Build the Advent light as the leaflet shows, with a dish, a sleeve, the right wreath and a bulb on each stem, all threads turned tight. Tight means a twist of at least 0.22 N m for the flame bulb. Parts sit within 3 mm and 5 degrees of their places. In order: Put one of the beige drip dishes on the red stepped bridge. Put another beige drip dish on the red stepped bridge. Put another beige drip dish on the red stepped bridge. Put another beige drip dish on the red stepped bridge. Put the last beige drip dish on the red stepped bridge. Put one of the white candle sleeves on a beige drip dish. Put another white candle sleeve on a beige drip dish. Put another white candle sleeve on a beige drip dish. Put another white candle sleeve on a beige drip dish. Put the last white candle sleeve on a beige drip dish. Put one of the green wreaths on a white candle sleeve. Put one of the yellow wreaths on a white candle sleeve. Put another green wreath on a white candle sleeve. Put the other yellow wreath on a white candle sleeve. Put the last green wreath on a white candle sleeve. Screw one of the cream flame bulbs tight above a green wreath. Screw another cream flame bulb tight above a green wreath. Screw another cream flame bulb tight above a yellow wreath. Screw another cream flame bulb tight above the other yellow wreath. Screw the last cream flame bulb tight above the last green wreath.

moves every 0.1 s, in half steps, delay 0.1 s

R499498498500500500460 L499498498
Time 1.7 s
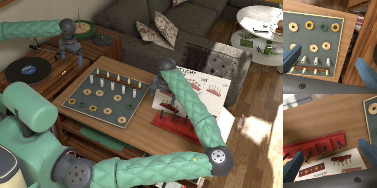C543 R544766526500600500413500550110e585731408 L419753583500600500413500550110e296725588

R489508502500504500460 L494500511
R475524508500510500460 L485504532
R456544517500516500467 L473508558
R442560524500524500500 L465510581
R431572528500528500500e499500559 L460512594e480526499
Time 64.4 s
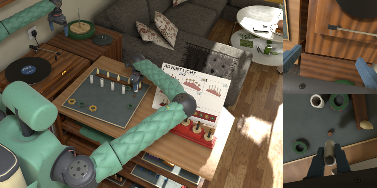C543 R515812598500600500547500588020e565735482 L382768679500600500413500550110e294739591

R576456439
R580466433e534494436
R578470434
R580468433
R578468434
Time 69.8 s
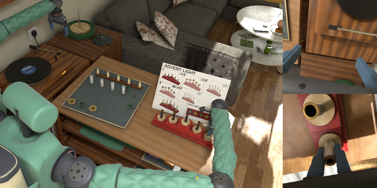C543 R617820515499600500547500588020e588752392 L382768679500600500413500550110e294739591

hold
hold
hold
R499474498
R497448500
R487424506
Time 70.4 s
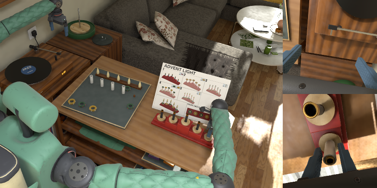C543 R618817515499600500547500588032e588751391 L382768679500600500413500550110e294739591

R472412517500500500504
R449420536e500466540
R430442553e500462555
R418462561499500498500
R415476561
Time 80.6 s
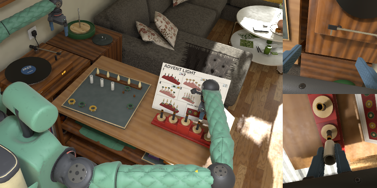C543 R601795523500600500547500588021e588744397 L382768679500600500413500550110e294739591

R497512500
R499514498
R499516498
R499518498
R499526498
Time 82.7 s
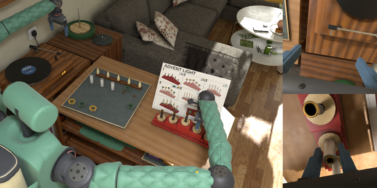C543 R601813524500600500547500588032e588748397 L382768679500600500413500550110e294739591

R470414518500500500504
R447434536e498466549
R425464554e498468568
R416484562e498474576
R412496563
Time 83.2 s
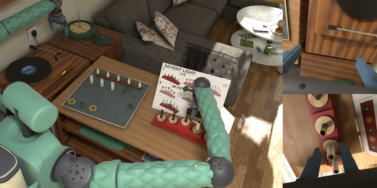C543 R588796534500600500547500588036e588740408 L382768679500600500413500550110e294739591

R414500562
R411502562
R412504561e488480587
R415508561
R414510562
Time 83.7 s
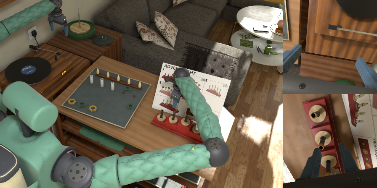C543 R566797549500600500547500588036e586736424 L382768679500600500413500550110e294739591

R414514562
R417516560e478494593
R414516562e474494597
R415514561e471498597
R415514561e468502597
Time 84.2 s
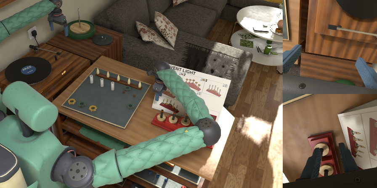C543 R543801567500600499547500588036e581733446 L382768679500600500413500550110e294739591

R417514560e464502595
R414516559
R417514560
R417514560
R417514560e450510592
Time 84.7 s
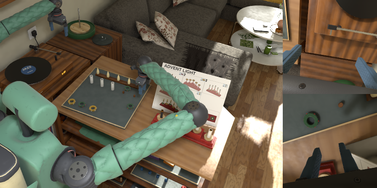C543 R517807586500600499547500588036e569733475 L382768679500600500413500550110e294739591

R414516562e443510595
R414514562e440512592
R412516561
R415514561
R417516560
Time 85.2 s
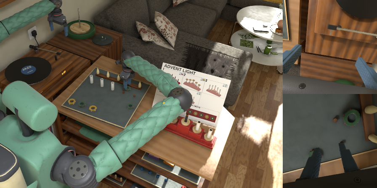C543 R493812604500600499547501588036e553734497 L382768679500600500413500550110e294739591

R421516556
R428518552e430524575
R446518539
R467514520
R485506508
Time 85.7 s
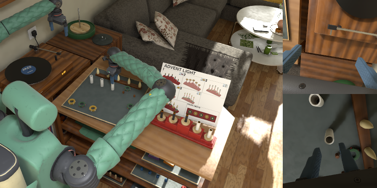C543 R475817617500600499547501588036e541737510 L382769679500600500413500550110e294739591

hold
hold
hold
hold
hold
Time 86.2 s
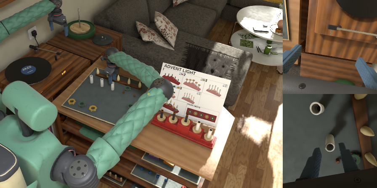C543 R473818618500600500547500588036e539738512 L382768679500600500413500550110e294739591

R503496497
R505496496
hold
hold
R500498497
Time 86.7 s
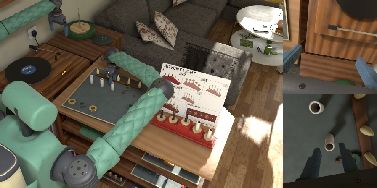C543 R474818618500600500547500588036e540738512 L382768679500600500413500550110e294739591

hold
R500506497
R500522497
R500534497
R500542497
R500536497
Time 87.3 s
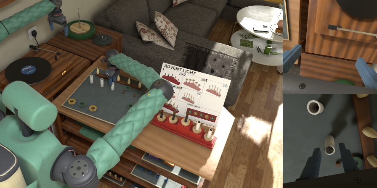C543 R474823618500600500547500588036e540740512 L382768679500600500413500550110e294739591

R500528497
R500514497
hold
hold
R500498497500500500475
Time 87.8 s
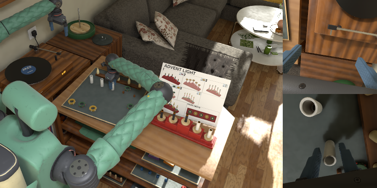C543 R474830618500600500547500588036e540744513 L382768679500600500413500550110e294739591

hold
hold
hold
hold
hold
R500476497
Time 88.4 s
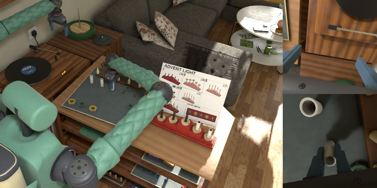C543 R473830618500600500547500588021e540744513 L382768679500600500413500550110e294739591

R505454493
R524444479
R548444461e531478468
R567452446e546480452
R579464439500500500500e552488444
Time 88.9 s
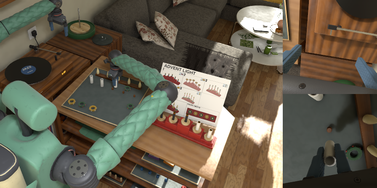C543 R481818613500600500547500588021e545738508 L382768679500600500413500550110e294739591

R578472437e552494441
R578472437e549496441
R579470439e548498439
R582470436e547500435
R579470436e543500436
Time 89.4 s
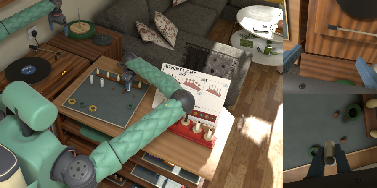C543 R502811596500600500547500588021e561733487 L382768679500600500413500550110e294739591

R579470436e541500432
R582470436e539500432
R581472435e534504436
R578472437e533504431
R581470437e530506431
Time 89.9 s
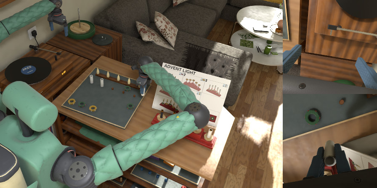C543 R527803577500600500547500588021e575731460 L382768679500600500413500550110e294739591

R582470436e527506431
R581470435e524506434
R579472436e521508436
R578472437e519510436
R578470437e516510439
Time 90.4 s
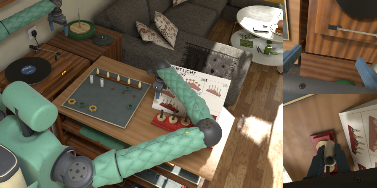C543 R547796562500600500547500588021e582731442 L382768679500600500413500550110e294739591

R579470439e514512440
R581472437e513514438
R579472436e510512441
R581470435e508512442
R578472437e506514449
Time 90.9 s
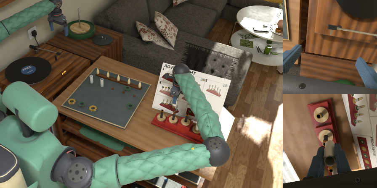C543 R569789545500600500547500588021e586734420 L382768679500600500413500550110e294739591

R575478440e505514454
R567488446e502512463
R551500461
R533508474
R515506487
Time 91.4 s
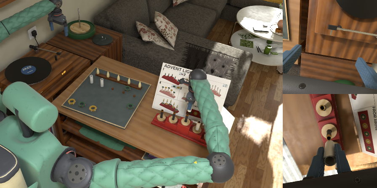C543 R587786531500600500547500588021e587738404 L382768679500600500413500550110e294739591

hold
hold
hold
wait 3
R496498498
hold
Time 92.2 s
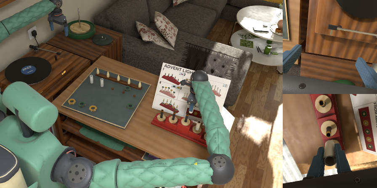C543 R588787531500600500547500588021e587739404 L382768679500600500413500550110e294739591

hold
hold
R496500501
R490504504
R486508505
R487510503
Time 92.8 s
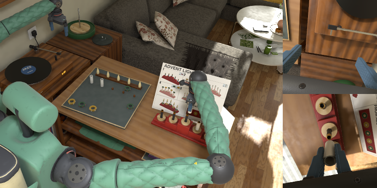C543 R586788532500600500547500588021e587739404 L382768679500600500413500550110e294739591

R491512502
R496512501
R497512500
R499514498
R500514497
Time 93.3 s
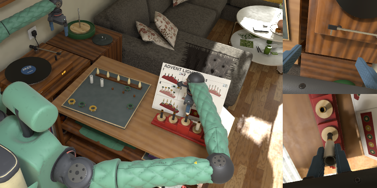C543 R584793533500600500547500588021e588740405 L382768679500600500413500550110e294739591

R500516497
R499526498
R499538498e502508514
R499542498e502508514
R499540498e503514516
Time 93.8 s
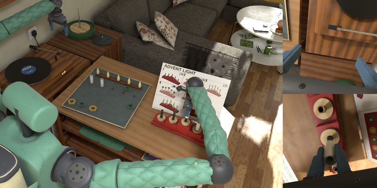C543 R584800533500600500547500588021e588742405 L382768679500600500413500550110e294739591

R499534496e503514516
R497526497e502508514
R499516498
R499506498500500500512
R499500498
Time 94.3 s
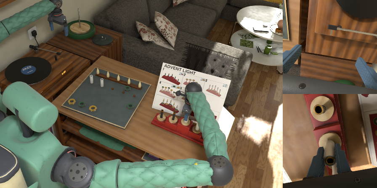C543 R584808532500600500547500588025e588744405 L382768679500600500413500550110e294739591

hold
hold
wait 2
R494476502
R484458509500500500504
R456462528
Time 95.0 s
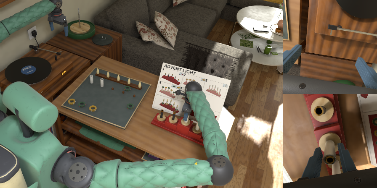C543 R583804534500600500547500588033e588743407 L382768679500600500413500550110e294739591

R429482549e495476571
R414490562e493474586
R412492563e491480587
R411496562e488484593
R412498561e485486593
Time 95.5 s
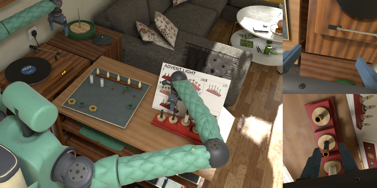C543 R561802550500600499547500588037e586737425 L382768679500600500413500550110e294739591

R411500562e482488595
R409502563e478488599
R411506562e475492599
R414508559e472496596
R412510561e468496597
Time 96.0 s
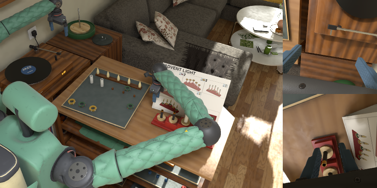C543 R536803567500600499547500588037e580733449 L382768679500600500413500550110e294739591

R414510562503500500500
R412510563
R412510561
R414510559e451504599
R412510561e447504597
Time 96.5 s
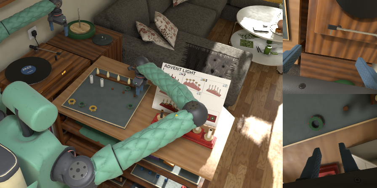C543 R512807585500600500547500588037e570731473 L382768679500600500413500550110e294739591

R411510562e442510598
R412512561e440514595
R415510561e437516592
R412510561e431518592
R414510559e429520589
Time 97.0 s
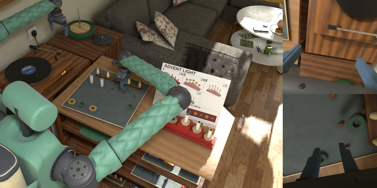C543 R488811603500600500547500588037e554732496 L382768679500600500413500550110e294739591

R412510561e423524588
R415510561e422524581
R414510559
R420512557
R424516553
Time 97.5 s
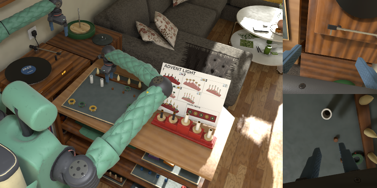C543 R466814618500600500547500588037e538735512 L382768679500600500413500550110e294739591

R444516539
R466512522
R487506509
hold
hold
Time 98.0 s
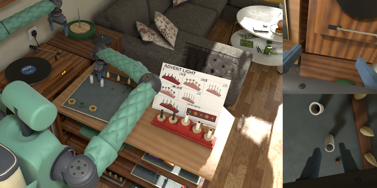C543 R455818626500600500547500588037e526739522 L382768679500600500413500550110e294739591

hold
hold
hold
R502496496
R505496496
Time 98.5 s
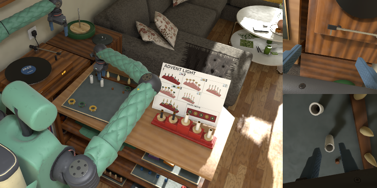C543 R455818626500600500547500588037e526739522 L382768679500600500413500550110e294739591

R503496497
hold
hold
R500514497
R500530494
R500538494
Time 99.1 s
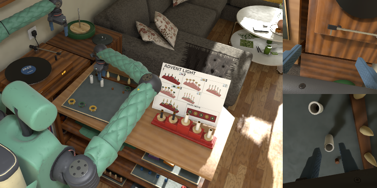C543 R455819626500600500547499588037e526740522 L382768679500600500413500550110e294739591

R500540497
R500532497
R500522497e485520513
R500508497
hold
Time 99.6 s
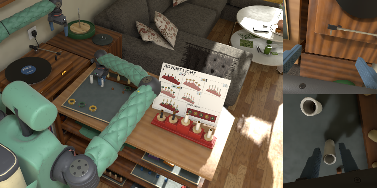C543 R455830626500600500547500588037e526744524 L382768679500600500413500550110e294739591

hold
R502498499500500500475
hold
R500496497
hold
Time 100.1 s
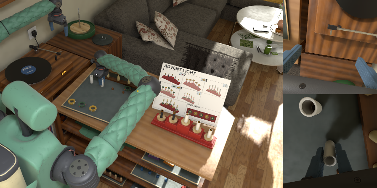C543 R455830626500600500547500588021e525744524 L382768679500600500413500550110e294739591

hold
hold
R500476497
R505456493
R524446479
R549448462
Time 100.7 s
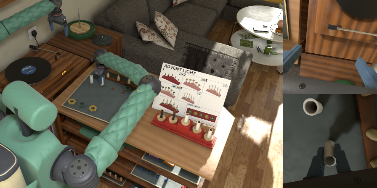C543 R456824625500600500547499588021e528740521 L382768679500600500413500550110e294739591

R569458448
R578470440
R582474436
R582474436e559490443
R582474436e556492443
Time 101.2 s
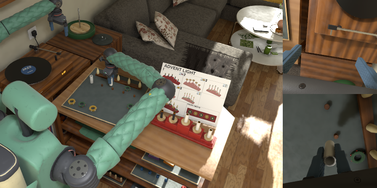C543 R476815611500600501547499588021e547734504 L382768679500600500413500550110e294739591

R579474439e552496444
R582474436e552498438
R582476436e550502438
R582474436e547504438
R581474437e544500435
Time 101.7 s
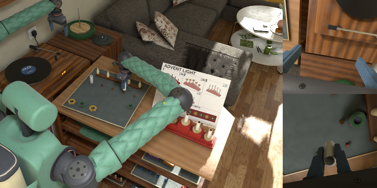C543 R498809594500600501547499588021e563731483 L382768679500600500413500550110e294739591

R582476436e541502435
R582474436e538504435
R582474436e537506430
R582476436e535508430
R581476437e530508434
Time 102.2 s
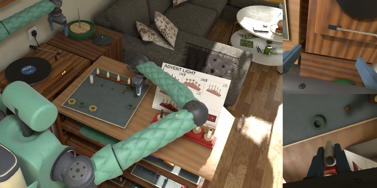C543 R521802577500600501547499588021e575730460 L382768679500600500413500550110e294739591

R579474439e527508434
R581476437e524510434
R581476437e521512436
R581474437e519510436
R582474436e517512435
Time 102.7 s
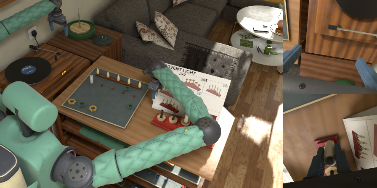C543 R543796560500600501547499588021e583732437 L382768679500600500413500550110e294739591

R581476437e514514440
R584476438e513514438
R579482439e509514444
R570492444
R551502458
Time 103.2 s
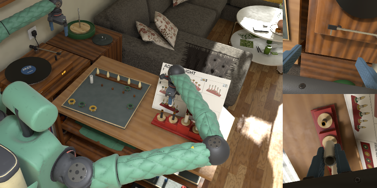C543 R563791546500600501547499588021e586734420 L382768679500600500413500550110e294739591

R533508474
R515506487
hold
R499498498
hold
